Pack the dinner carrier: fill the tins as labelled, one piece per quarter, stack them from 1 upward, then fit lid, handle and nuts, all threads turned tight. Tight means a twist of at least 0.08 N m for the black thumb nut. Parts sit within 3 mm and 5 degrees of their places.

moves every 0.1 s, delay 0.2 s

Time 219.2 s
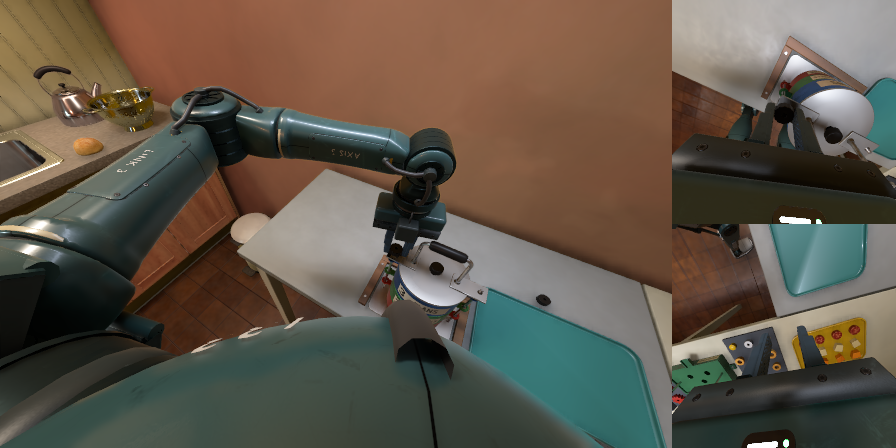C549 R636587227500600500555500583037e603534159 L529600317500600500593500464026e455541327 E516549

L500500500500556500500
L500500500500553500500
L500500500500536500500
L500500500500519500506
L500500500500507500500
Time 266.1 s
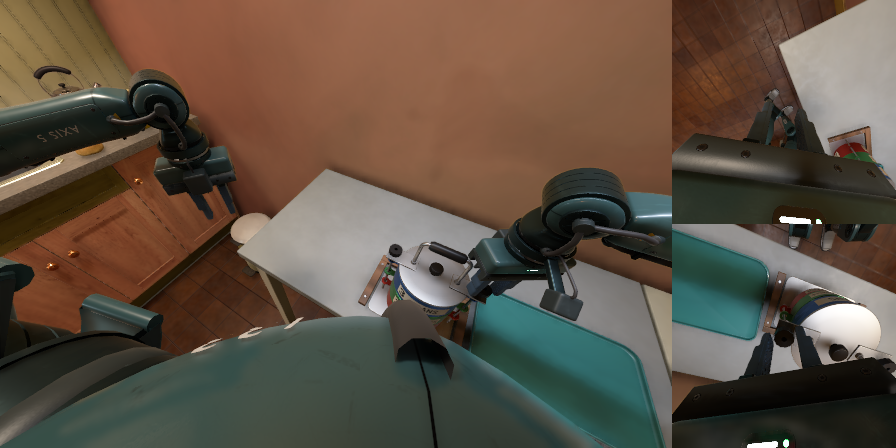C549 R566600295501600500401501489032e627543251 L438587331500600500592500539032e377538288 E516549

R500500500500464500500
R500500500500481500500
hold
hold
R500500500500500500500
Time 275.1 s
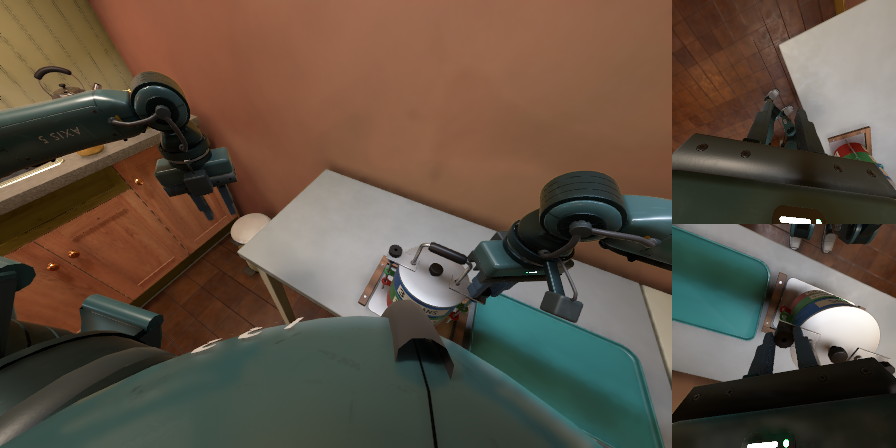C549 R566601295501600500400501507026e627545251 L438587331500600500592500539032e377538288 E516549

R500500501501554500500
R501500500500555500500
R501500500501555500500e500500499
R501500500501555500500
R501500500500555500500
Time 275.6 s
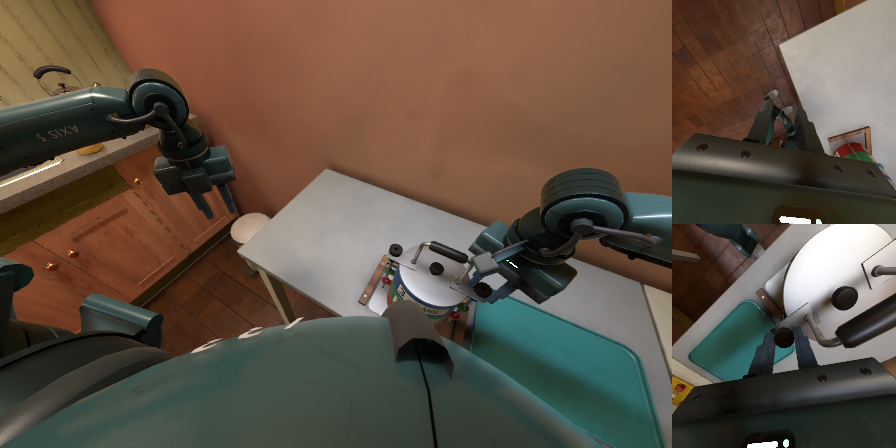C549 R566600295501600499453501588027e627544251 L438587331500600500592500539032e377538288 E516549

R501500500500555500500e501500499
R501500500501556500500
R501500500501555500509
R500501500500556500509
R500501501500556500500e501498500
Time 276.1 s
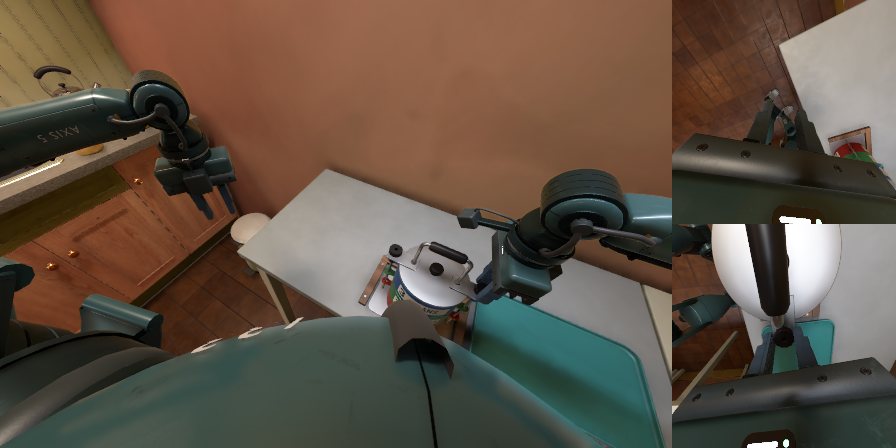C549 R566600295501600500558500581027e627545251 L438587331500600500592500539032e377538288 E516549

R500500501500555500500
R500500500500555500500
R500500500501555500500
R500501500501555500500
R500501500500556500500
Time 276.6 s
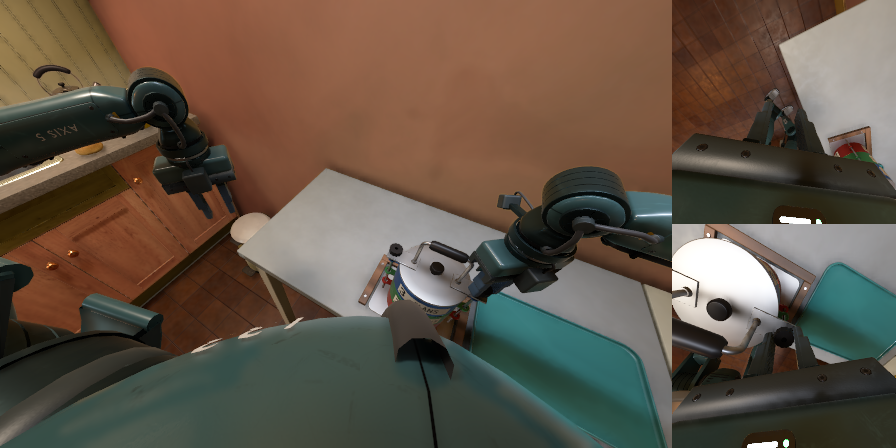C549 R566600295501600499600499503027e627545251 L438586331500600500592500539032e377538288 E516549

R500501500499551500500e501499500
R500500500500533500500
hold
R500500500500502500500
R500500500500500500497
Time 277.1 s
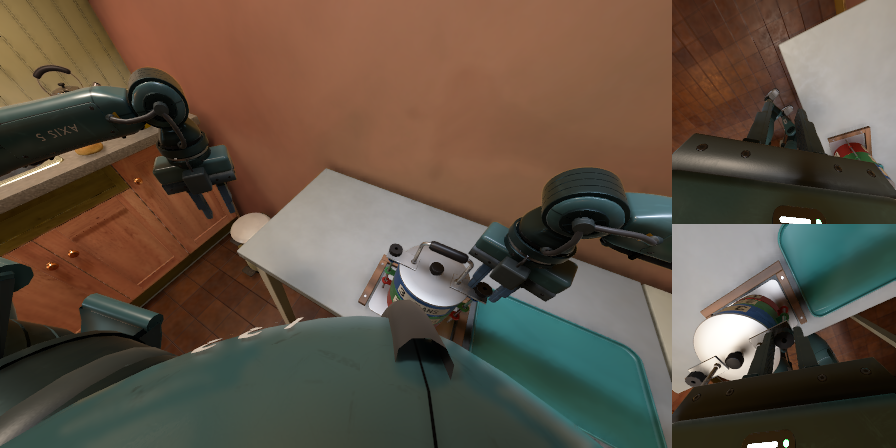C549 R566600295501600500565499424027e627545251 L438586331500600500592500539032e377538288 E516549

hold
hold
R500501500500501500500
R500501500500505500500
R500501500500509500500
R500501500500511500500
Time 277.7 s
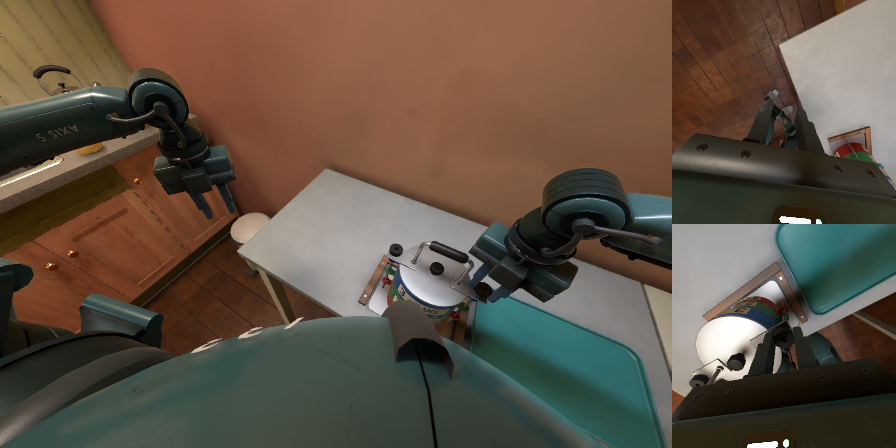C549 R567600295501600500565499424026e627545251 L438586331500600500592500539032e377538288 E516549

R500501500500512500500
R500502500500512500500
R500502500500512500508
hold
R500502500500504501500
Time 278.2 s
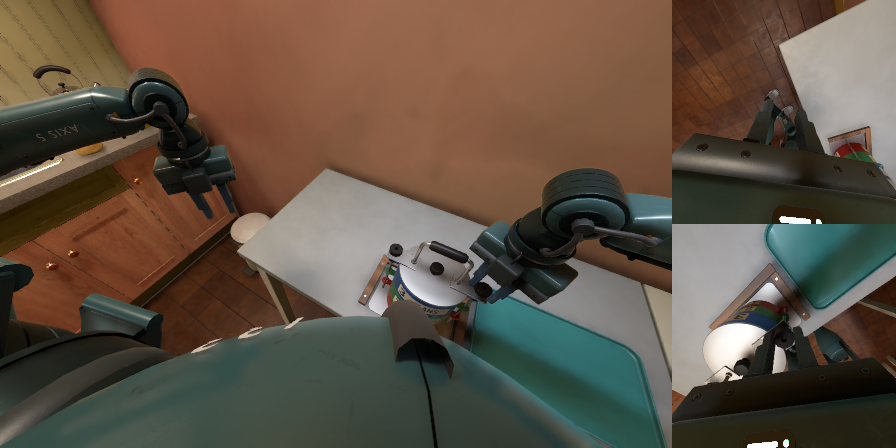C549 R567600295501600500549499413027e627546251 L438586331500600500592500539032e377538288 E516549

hold
hold
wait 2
R500501500500500500510
R500501500500500500506
hold
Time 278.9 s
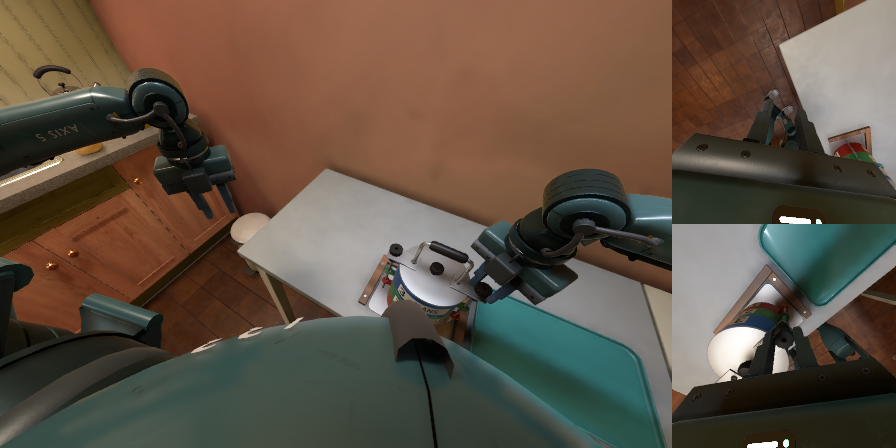C549 R567600295501600500545500411027e627546251 L438586331500600500592500539032e377538288 E516549

hold
hold
hold
R500492500
R500483500
R500474500
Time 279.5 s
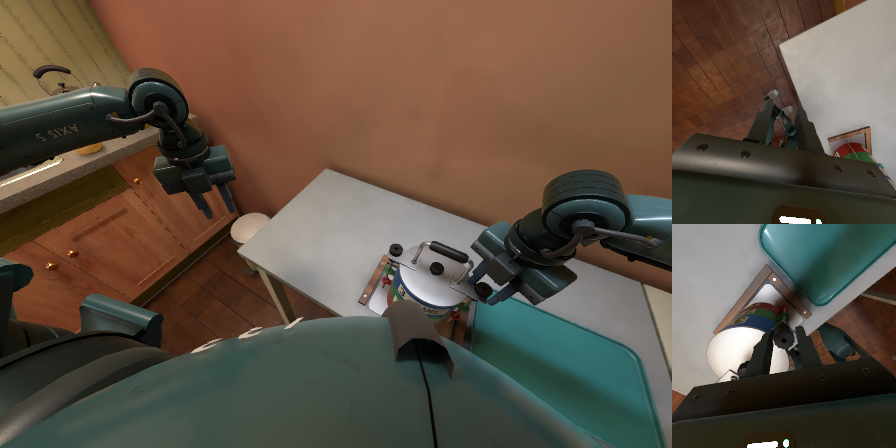C549 R566600295501600500545500411033e627546250 L438586331500600500592500539032e377538288 E516549

R500469500
R500466501
R501466501500500500540
R506471498500495500540
R512476495500489500540
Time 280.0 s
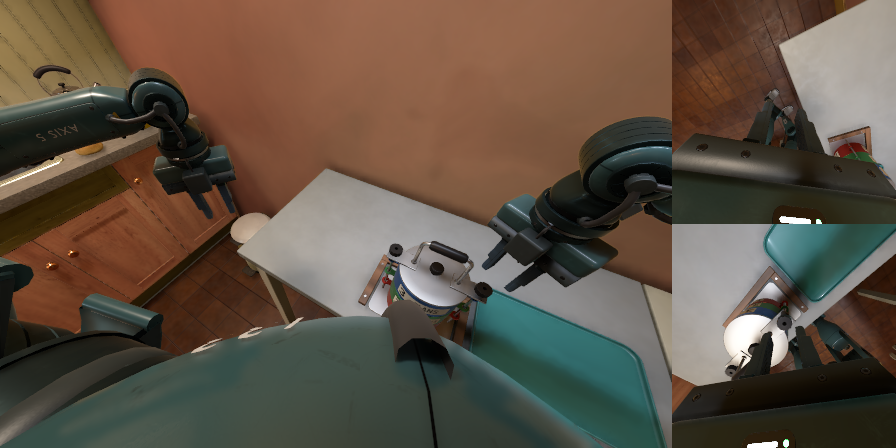C549 R566584295501600500545500411033e627541251 L438586331500600500592500539032e377538288 E516549

R522483492499486500540
R529490489499486500534
R533493488500485500500
R531493488500486500500
R525494491500489500500
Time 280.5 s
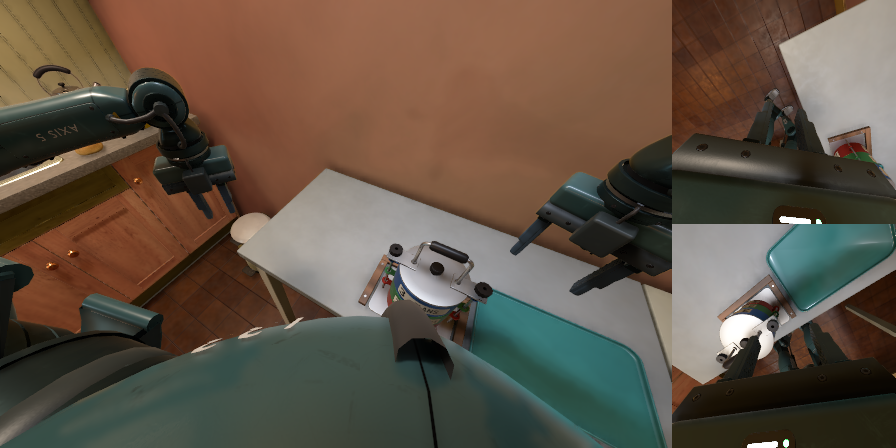C549 R577574291500600500562500422074e630537243 L438586331500600500592500539032e377538288 E516549

R517497495500493500500
R508499498500496500500
hold
hold
R500500500
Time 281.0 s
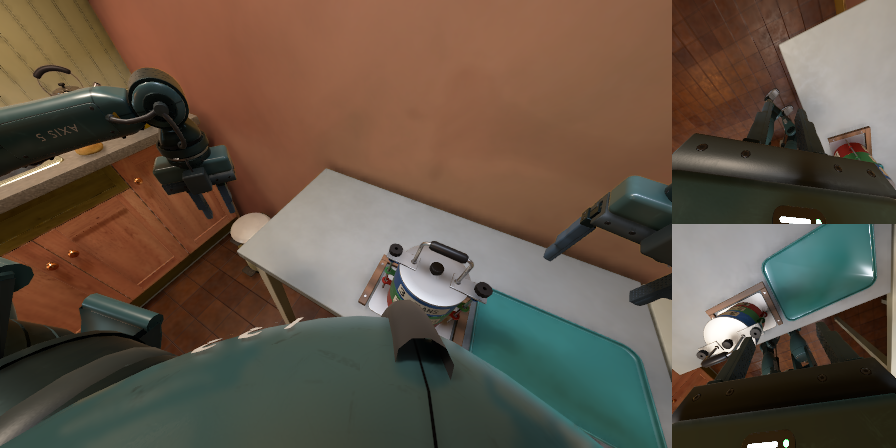C549 R586572288499600500574500432085e632538231 L438586331500600500592500539032e377538288 E516549

hold
hold
hold
hold
hold
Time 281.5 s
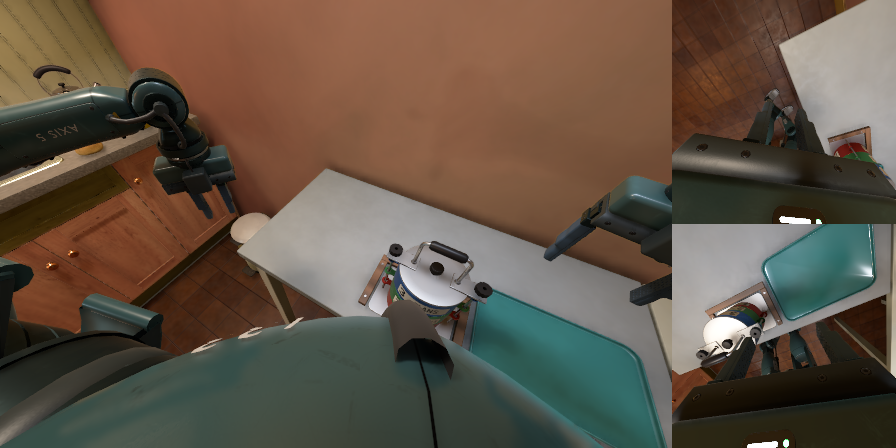C549 R586572288500600500574500432085e632538231 L438586331500600500592500539032e377538288 E516549

hold
hold
hold
hold
hold
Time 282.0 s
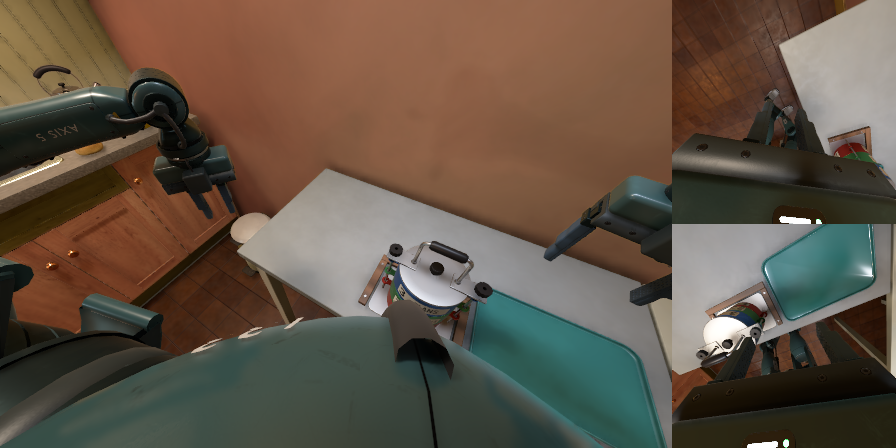C549 R587572288500600500574500432085e632538231 L438586331500600500592500539032e377538288 E516549

done
